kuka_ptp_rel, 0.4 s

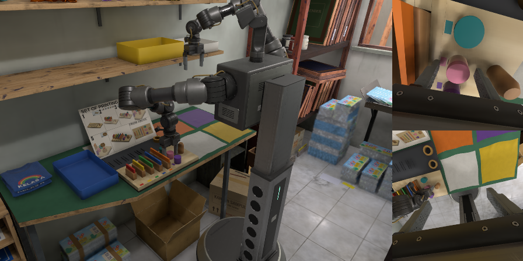R joints 153 -8 -135 96 -25 57 -157, 457 6 490, 0 0 -100, 0 -100 0, 110. L joints 79 39 -117 122 -64 -24 -9, 366 261 53, 0 -1 -100, 2 -100 1, 69. Torso joints 821. Base. Camera -699 1100 895, 64 -62 -46, -69 -72 2

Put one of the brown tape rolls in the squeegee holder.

L: PTP_REL {A1 0.94, A2 0.14, A3 0.21, A4 1.04, A5 -0.78, A6 0.59, A7 1.02}
L: GRIP(71.9)
